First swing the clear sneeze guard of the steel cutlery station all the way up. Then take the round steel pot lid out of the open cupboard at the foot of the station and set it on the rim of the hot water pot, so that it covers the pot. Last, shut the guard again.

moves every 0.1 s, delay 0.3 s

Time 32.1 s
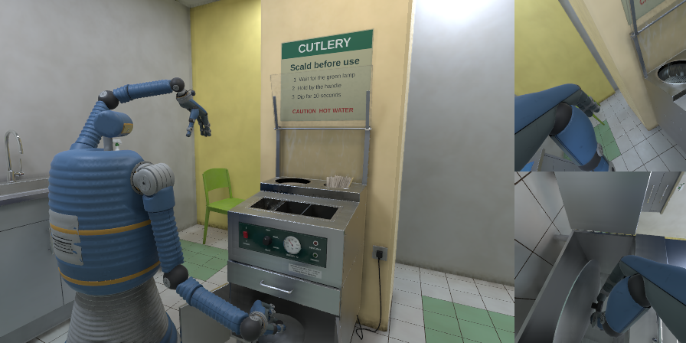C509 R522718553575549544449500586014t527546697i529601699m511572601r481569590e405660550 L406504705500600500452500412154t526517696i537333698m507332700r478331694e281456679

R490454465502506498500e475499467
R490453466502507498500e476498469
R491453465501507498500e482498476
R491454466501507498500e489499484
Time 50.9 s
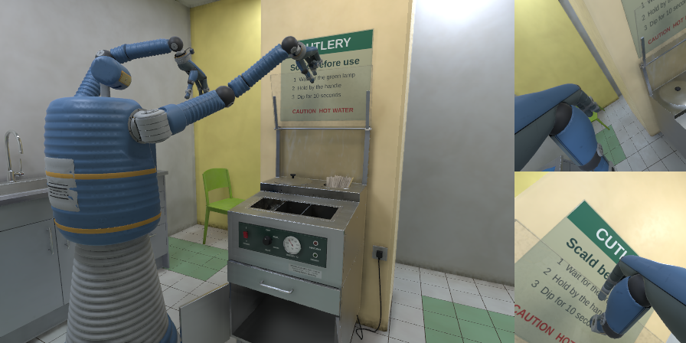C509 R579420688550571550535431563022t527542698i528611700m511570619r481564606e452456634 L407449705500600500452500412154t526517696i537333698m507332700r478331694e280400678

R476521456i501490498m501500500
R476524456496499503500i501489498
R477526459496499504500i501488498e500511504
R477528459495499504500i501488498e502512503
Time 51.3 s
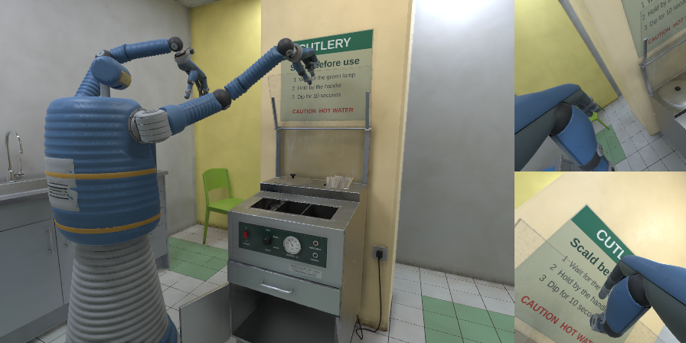C509 R574424678551570550535430563024t526542698i527615701m510570620r481564606e448459638 L406449705500600500452500412154t526517696i537333698m507332700r478331694e280400678

R478531461495499504500i501489498e502513503
R479534463495499504500e502514503
R480536465i501492499e501513503
R481537466496499504500e495504504
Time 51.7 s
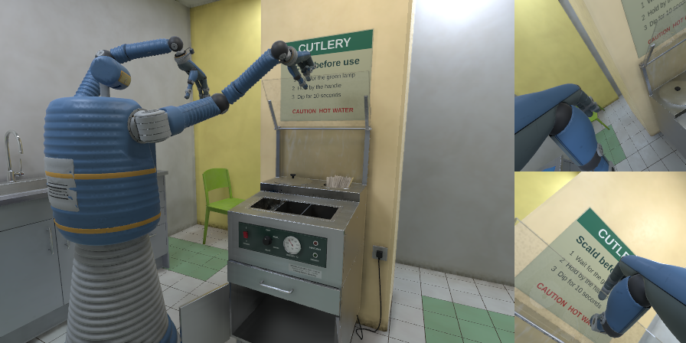C509 R566433663551571549535432564022t526542698i527609700m511570620r481564606e446464641 L407449705500600500452500412154t526517696i537333698m507332700r478331694e280400678

R482540468496499504500e495504504
R483541471495499504500i500495499
R484544473495500504500i500496499
R486545475496500504500e504523503
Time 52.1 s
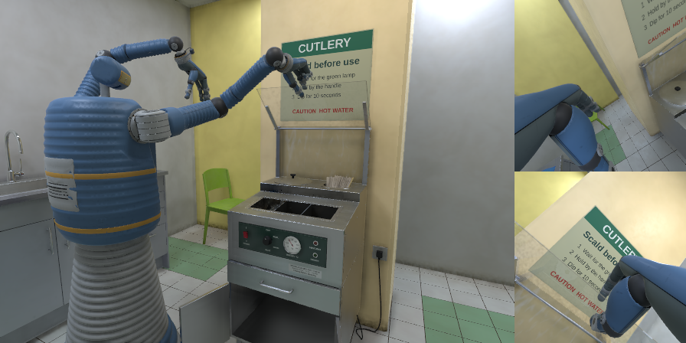C509 R558448649549573547536434566019t526542698i528605700m511570620r481564606e442468644 L407449705500600500452500412154t526517696i537333698m507332700r478331694e280400678

R487546478496500504500i500497499e504525503
R489547481496499503500i500497499e506529502
R490549484496499503500i500497499e504528502
R491550486i500497499e503529502
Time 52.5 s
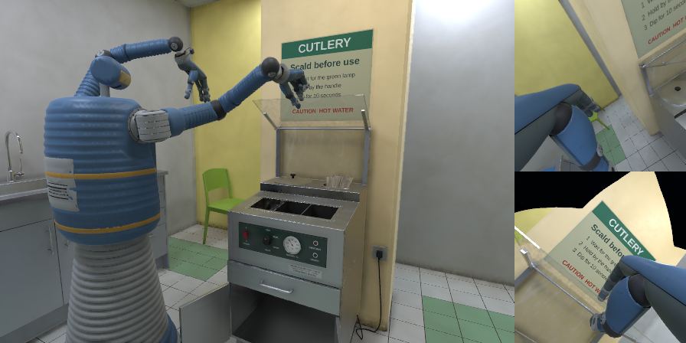C509 R553462641548576544537437568020t526542698i528605700m511570620r481564606e442472646 L407449705500600500452500412154t526517696i537333698m507332700r478331694e280400678

R493551489497500503500i500497500e500530503
R495551492497500503500i500497500e499531503
R497552496496500503500e499534502
R498551499i500497499e497534502 Le507503504
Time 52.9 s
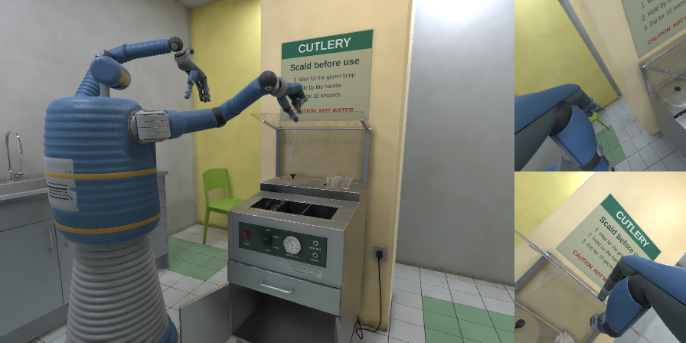C509 R550482634546578542538439570020t526542698i528607700m511570620r481564606e442484647 L407449705500600500452500412154t526517696i537333698m507332700r478331694e280400678

R500550502497500502500i500497499e495532502
R501550503497500502500i500498499e494531502
R502546506497500502500e494529501
R502541507497500502500e493528501
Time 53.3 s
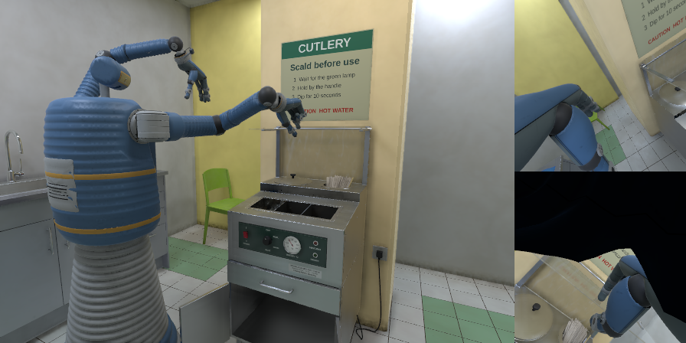C509 R549501633545580540539442572020t526542698i528607700m511570620r481564606e441495648 L407449705500600500452500412154t526517696i537333698m507332700r478331694e280400678

R502533508e491522502
R502528508i499499500e494519500
R502523507
R502519506499500501500i499500500
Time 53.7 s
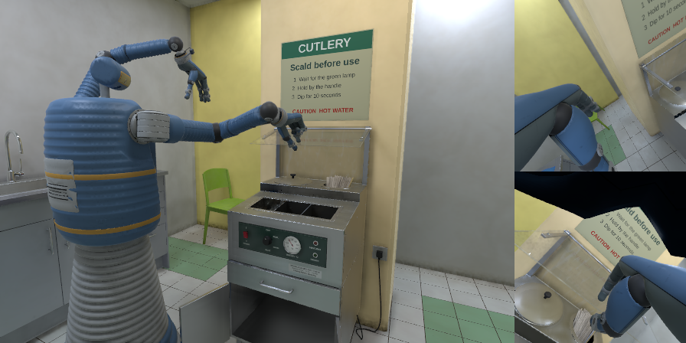C509 R550518635543582538540445573020t526542698i528606699m511570620r481564606e439504649 L407449705500600500452500412154t526517696i537333698m507332700r478331694e280400678

R501513505
R500509503
R500509503498500501500
Ri499500501
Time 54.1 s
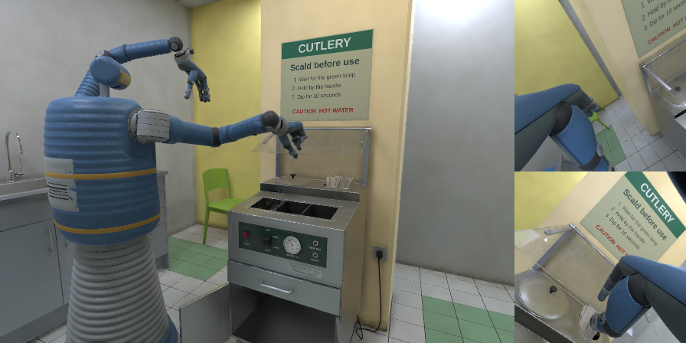C509 R551526637543582538540445573020t526542698i528606699m511570620r481564606e437508649 L406449705500600500452500412154t526517696i537333698m507332700r478331694e280400679

hold
hold
hold
R501506503t500497499i499503500
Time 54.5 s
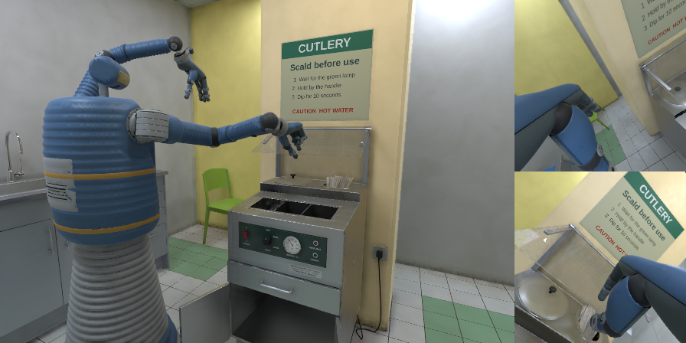C509 R551526637544581539540444572020t526542698i528607700m511570620r481564606e437508649 L406449704500600500452500412154t526517696i537333698m507332700r478331694e281401679

R500503502t500489500i498513500
R499497500498500502500t500485500i498520500
R498489499498500501500i497522500e502498499
R496479495499500500500i498514499
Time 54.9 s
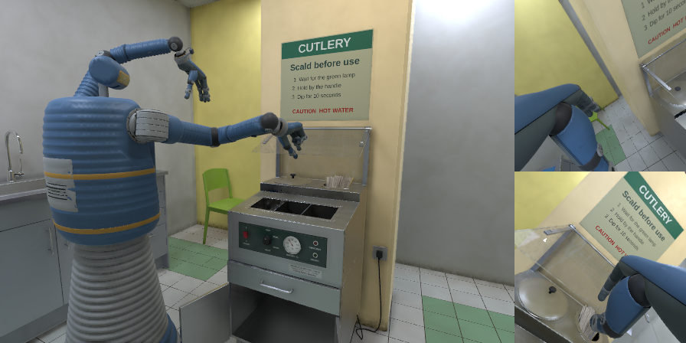C509 R551526637544581539540444572025t526538698i528608699m511570620r481564606e437508649 L406449705500600500452500412154t526517696i537333698m507332700r478331694e281401679

R493471491500500499500i500501500
R491467486i501494501
R490466484501500499500e510486496 L496498498
R491466483i501496500e509486497
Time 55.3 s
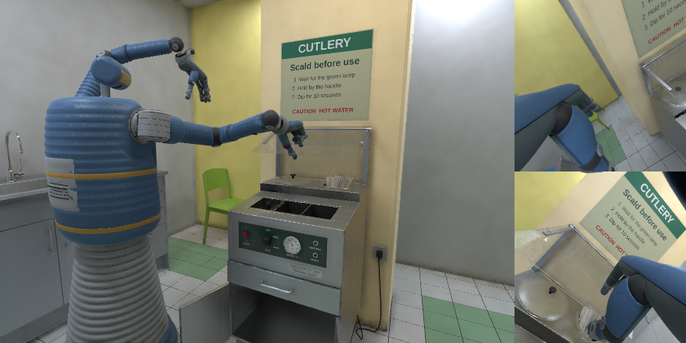C509 R551522636543582538540445573047t526527698i525630699m511570620r481564606e438505649 L407449705500600500452500412154t526517696i537333698m507332700r478331694e280400679

R491468484e510486496
R492474487e509488496
R493481490 L498499500
hold
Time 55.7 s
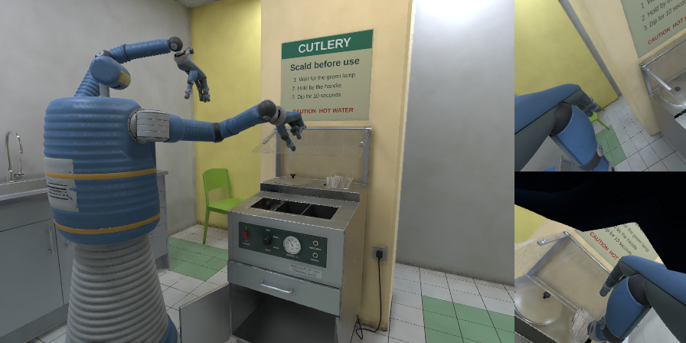C509 R548510630544581538540444573044t526526698i526623700m511570620r481564606e441499648 L407449705500600500452500413154t526517696i537333698m507332700r478331694e280400679

hold
hold
hold
hold
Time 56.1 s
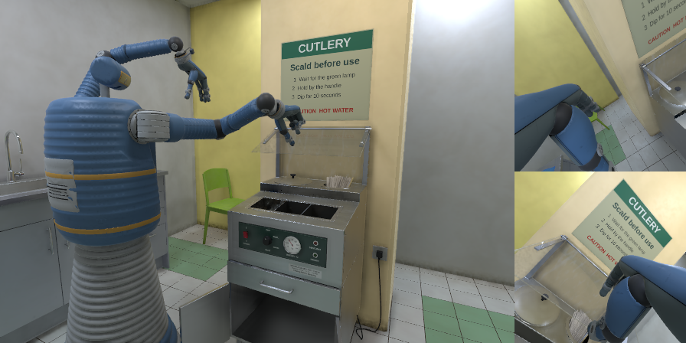C509 R547506628544581538540444573044t526526698i526623700m511570620r481564606e443497647 L407449705500600500452500412154t526517696i537333698m507332700r478331694e280401679

hold
R498497499
hold
hold
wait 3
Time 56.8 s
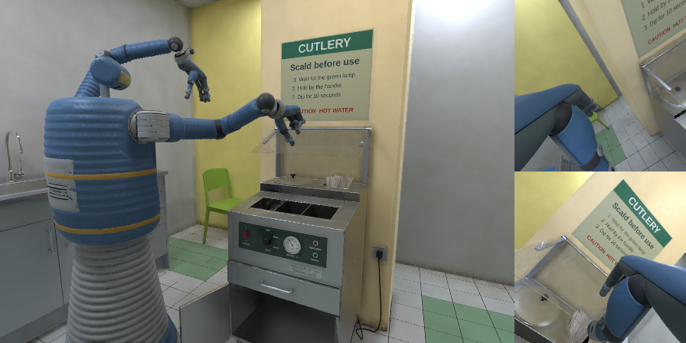C509 R547506628544581539540444573044t526526698i526623700m511570620r481564606e443497647 L407449705500600500452500412154t526517696i537333698m507332700r478331694e280401678

hold
hold
hold
hold
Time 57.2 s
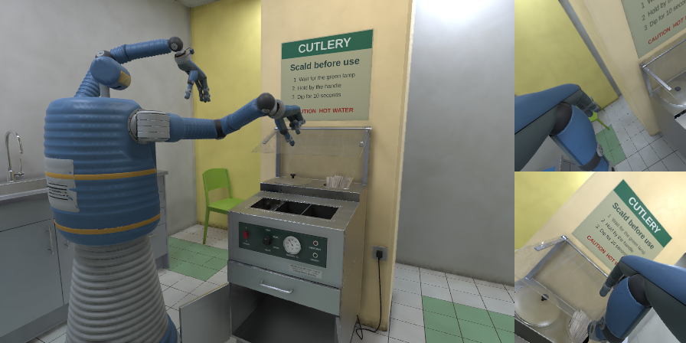C509 R547506628544581539540444573044t526526698i526623700m511570620r481564606e443497647 L407449705500600500452500412154t526517696i537333698m507332700r478331694e280401678

hold
hold
hold
hold
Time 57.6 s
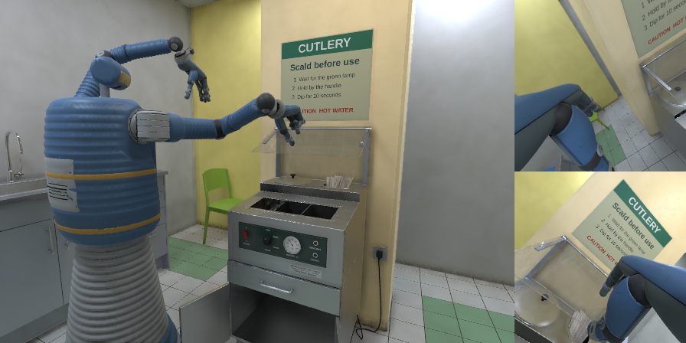C509 R547506628544581539540444573044t526526698i526623700m511570620r481564606e443497647 L407449705500600500452500412154t526517696i537333698m507332700r478331694e280401678

done
